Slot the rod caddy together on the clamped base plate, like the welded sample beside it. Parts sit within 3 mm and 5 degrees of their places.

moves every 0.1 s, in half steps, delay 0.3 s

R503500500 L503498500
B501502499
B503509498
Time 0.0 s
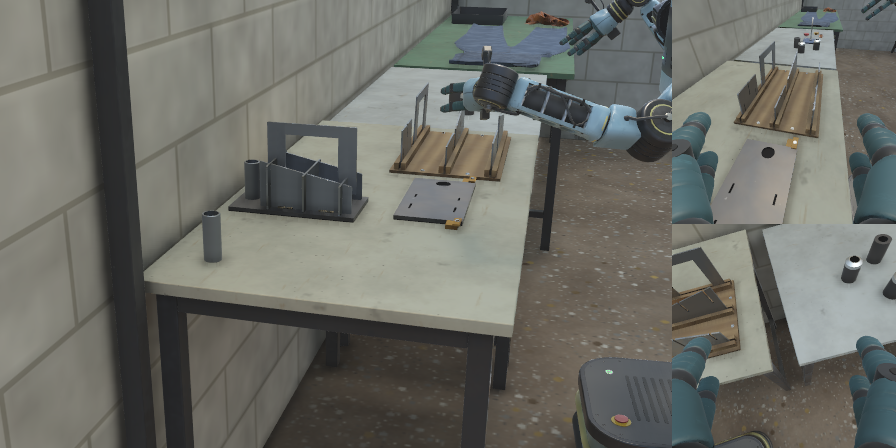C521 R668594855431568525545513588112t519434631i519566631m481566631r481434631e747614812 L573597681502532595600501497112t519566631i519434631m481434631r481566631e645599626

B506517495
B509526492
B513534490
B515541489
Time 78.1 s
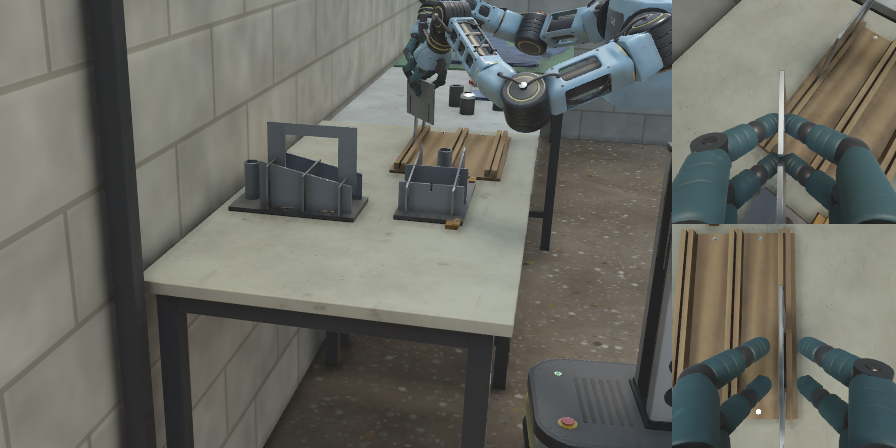C521 R559605820488588454403500525021t519481631i519519631m481519631r481481631e637583835 L550603750475580555591501540000t518505629i519491630m481492629r481506628e594593659

L515500430497456500500e513504459
L516498428497456500500e512504461
L516498428499456498500e513506466
L514498426497456500500e515506467
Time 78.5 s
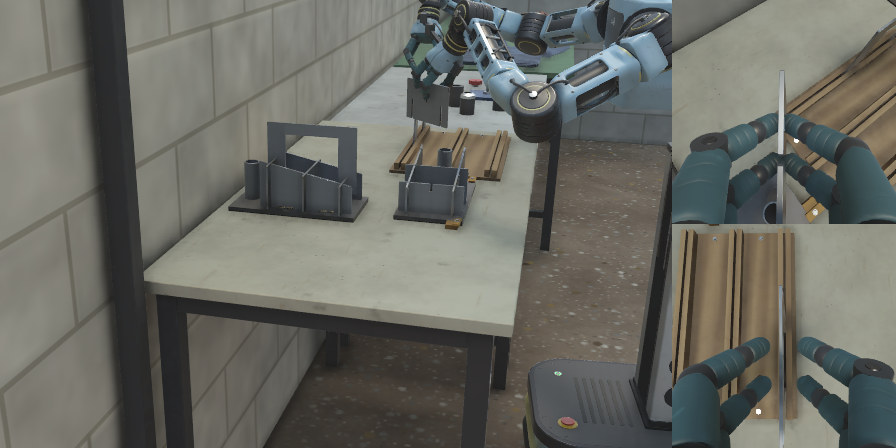C521 R559605820488588454403500525021t519481631i519519631m481519631r481481631e637583835 L552602737460579546577501564000t518505629i519491630m481492629r481506628e597596650

L516498425498456501500e515504467
L516500422498456501500t500478486i500535474m500531478e516504466
L516504419499456498500e518504465
L515508420499458498500
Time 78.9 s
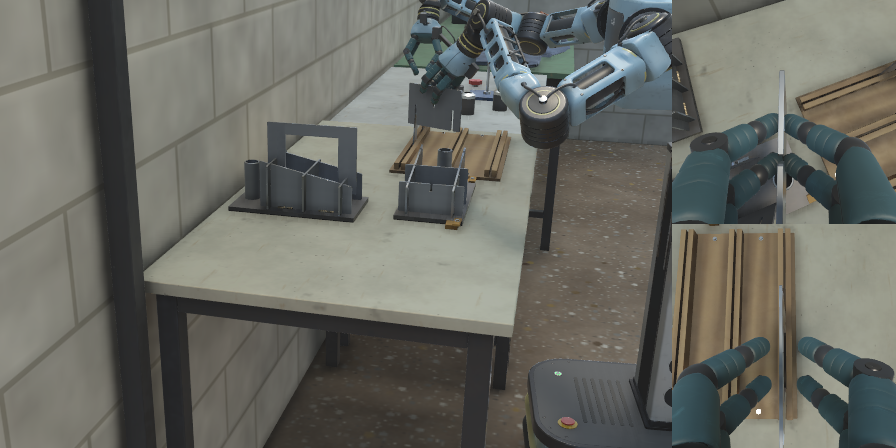C521 R559605820488588454403500525021t519481631i519519631m481519631r481481631e637583835 L555602724450580533557502582000t518505629i519491630m481492629r481506628e599597643

L512516436497466500500
L509522454497476500500
L505518475497486500500
hold
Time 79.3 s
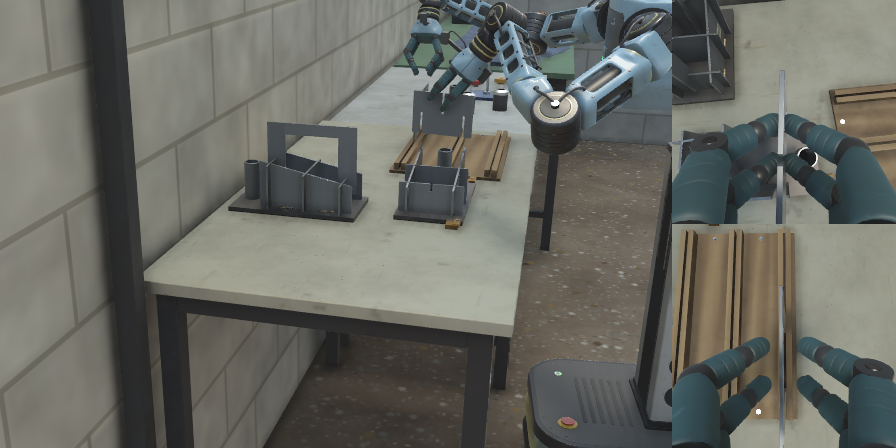C521 R559605820488588454403500525021t519481631i519519631m481519631r481481631e637583835 L557604710443580519533502594000t518505629i519492630m481492629r481506628e603598636

L502500496500498500500
hold
hold
hold
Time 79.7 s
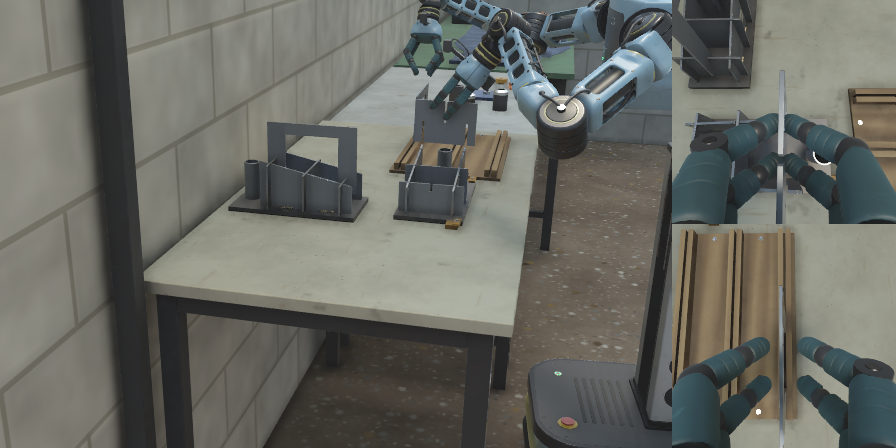C521 R559605820488588454403500525021t519481631i519519631m481519631r481481631e637583835 L558607706441580513525503597000t518505629i519492630m481492629r481506628e606599633

hold
L501498502
hold
L500500500
L502498499
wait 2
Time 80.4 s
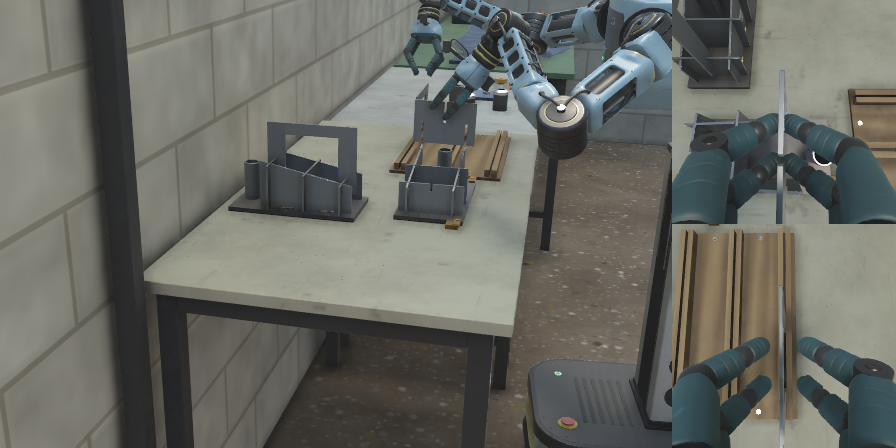C521 R559605820488588454403500525021t519481631i519519631m481519631r481481631e637583835 L558607706441580513525503597000t518505629i519492630m481492629r481506628e606599633

L503508500497500500500
L503518503496498498500
L501530502
L501536502
L502540499
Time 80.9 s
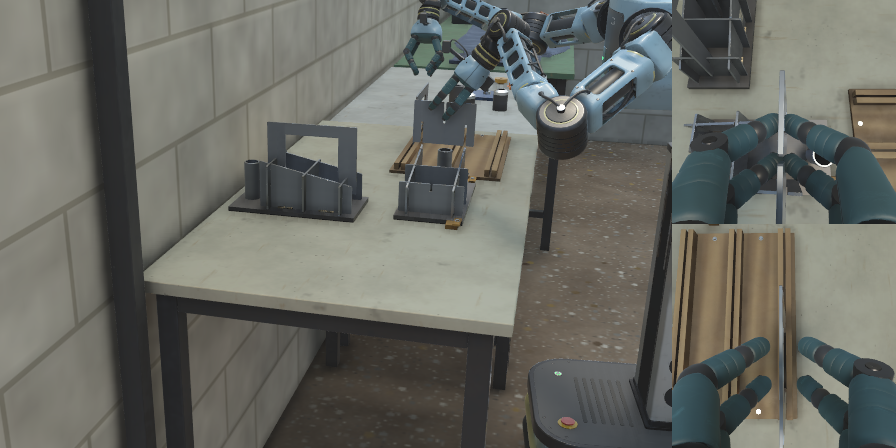C521 R559605820488588454403500525021t519481631i519519631m481519631r481481631e637583835 L557608706441580513525503597000t518505629i519492630m481492629r481506628e606599633

L503540497
L503538497
L503536497e512506490
L504528499e508502491
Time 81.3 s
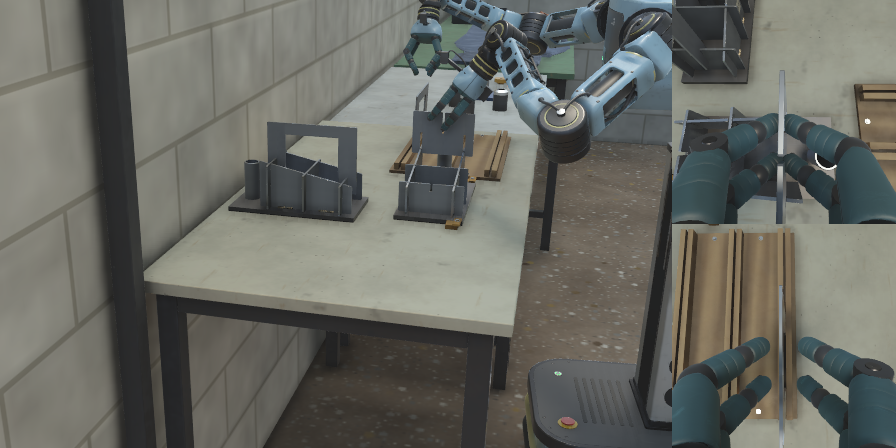C521 R559605820488588454403500525021t519481631i519519631m481519631r481481631e637583835 L557614707442581511524504597000t518505629i519492630m481492629r481506628e607602633

L503520497
L503514497
L504510499
L504506499t500479487i501535473
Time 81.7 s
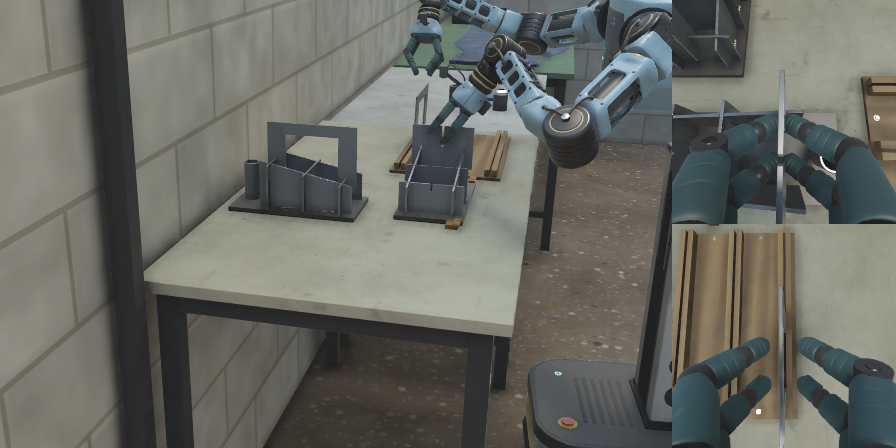C521 R559605820488588454403500525021t519481631i519519631m481519631r481481631e637583835 L557621706442580511524504597000t518505629i519492630m481492629r481506628e610603631

hold
hold
hold
L502514499
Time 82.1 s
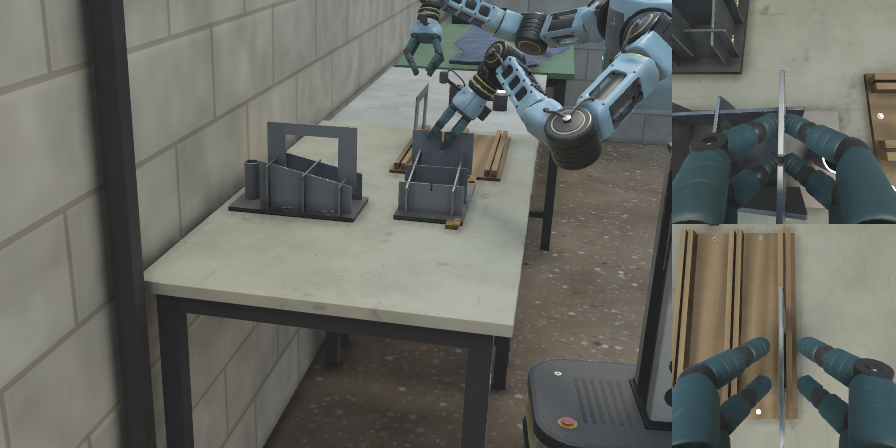C521 R559605820488588454403500525021t519481631i519519631m481519631r481481631e637583835 L557624706442580511524504597000t518505629i519492630m481492629r481506628e611604631

L502532499
L503544497
L503544497
L503534497
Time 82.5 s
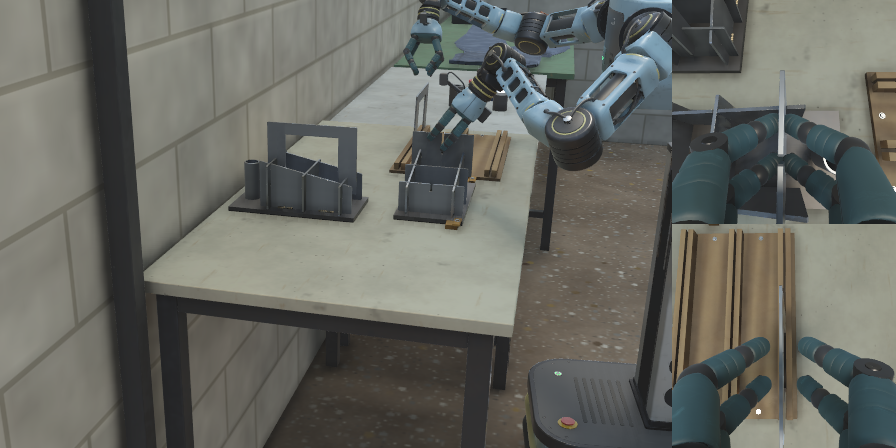C521 R559605820488588454403500525021t519481631i519519631m481519631r481481631e637583835 L557626706442581511524504597000t518505630i519492630m481492629r481506628e611604631

L503526497t500484491i501528482m501525485r501478487
Lt500494497i500510495m500509496r500492496
L502502496t500501500i500499500m500499500r500501500
Lt500503500i500497500m500497500r500503500
